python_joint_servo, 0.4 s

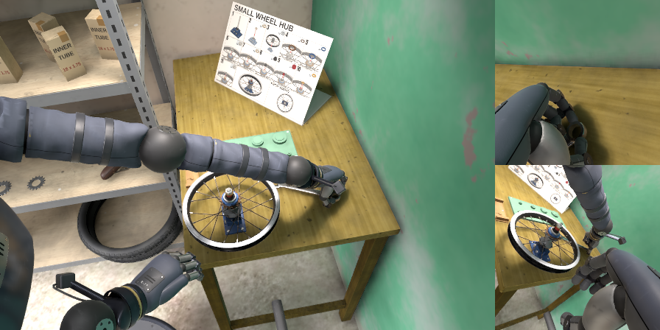R joints 19 26 -60 138 7 -75 30, 343 33 191, 18 18 -97, 69 68 26, 40, tips 15 20 124, 21 75 125, 4 74 126, -12 75 122, -27 77 109. L joints 59 7 -66 13 30 -32 74, 761 260 13, 18 -19 -97, -76 -64 -2, 10, tips 18 -28 107, 18 -63 108, 6 -44 65, -10 -41 57, -22 -41 52. Torso joints 775. Base. Camera 475 -289 897, 6 63 -77, 98 -17 -6
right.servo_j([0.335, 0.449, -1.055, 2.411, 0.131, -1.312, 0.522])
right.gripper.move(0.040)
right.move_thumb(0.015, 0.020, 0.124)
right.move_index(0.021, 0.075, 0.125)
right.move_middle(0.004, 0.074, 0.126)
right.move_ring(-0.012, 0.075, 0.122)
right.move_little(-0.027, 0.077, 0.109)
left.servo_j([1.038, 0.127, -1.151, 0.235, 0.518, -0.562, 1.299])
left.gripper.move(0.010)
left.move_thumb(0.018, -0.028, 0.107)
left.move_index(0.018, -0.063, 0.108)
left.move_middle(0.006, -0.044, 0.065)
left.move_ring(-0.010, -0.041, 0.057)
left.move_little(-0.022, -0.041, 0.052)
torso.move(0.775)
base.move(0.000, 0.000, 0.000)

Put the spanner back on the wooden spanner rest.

right.servo_j([0.336, 0.450, -1.057, 2.412, 0.129, -1.313, 0.524])
right.move_thumb(0.015, 0.019, 0.124)
right.move_middle(0.004, 0.074, 0.125)
right.move_ring(-0.012, 0.074, 0.121)
left.servo_j([1.032, 0.145, -1.157, 0.275, 0.510, -0.580, 1.317])
left.gripper.move(0.000)
left.move_thumb(0.018, -0.036, 0.102)
left.move_index(0.020, -0.053, 0.104)
left.move_middle(0.006, -0.045, 0.063)
left.move_ring(-0.010, -0.043, 0.056)
left.move_little(-0.022, -0.042, 0.051)
torso.move(0.777)
